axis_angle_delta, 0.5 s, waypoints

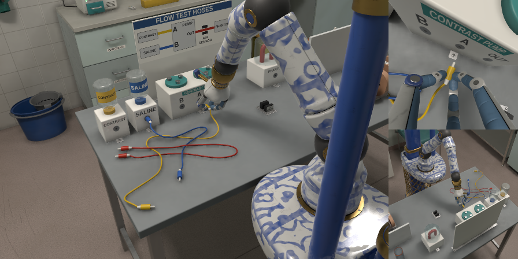R 603 15 53, 49 -6 -87, -12 -99 0, 6, tips 0 -23 145, 8 0 147, -2 2 146. Base. Camera -355 570 720, 74 -37 -57, -48 -87 -6

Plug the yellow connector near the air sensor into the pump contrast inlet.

position: 2.9 -0.3 -0.1; rotation: -0.04 -0.33 0.94 3.6; gripper: 2.3; thumb: 0.0 2.1 -1.0; index: -3.2 -1.5 -2.7; middle: 2.7 -1.6 -2.4
base: 0.0 0.0 0.0
